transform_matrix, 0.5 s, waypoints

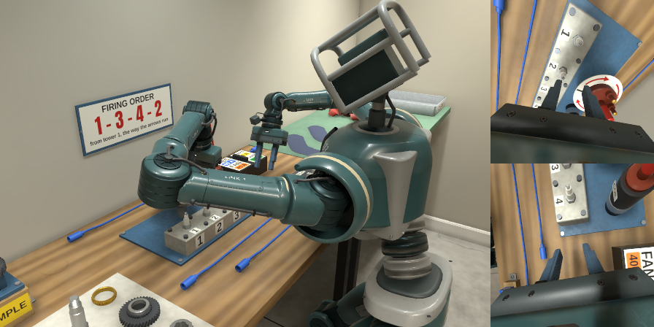R 411 -128 948, -6 41 -91, 100 8 -3, 40. L 433 165 987, 12 -8 -99, 97 22 10, 40. Base. Camera -242 906 1466, 53 -75 -39, -82 -57 -1
right matrix: -0.061 0.996 -0.063 0.411 0.906 0.082 0.415 -0.128 0.418 -0.031 -0.908 0.948; gripper: 0.040
left matrix: -0.213 0.969 0.124 0.433 0.972 0.223 -0.077 0.165 -0.102 0.104 -0.989 0.987; gripper: 0.040
base: 0.000 0.000 0.000

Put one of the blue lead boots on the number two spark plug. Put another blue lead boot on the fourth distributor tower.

right matrix: -0.026 1.000 -0.014 0.327 0.989 0.023 -0.149 -0.122 -0.148 -0.017 -0.989 0.929
left matrix: -0.068 0.997 0.018 0.338 0.910 0.055 0.411 0.283 0.409 0.045 -0.911 0.928
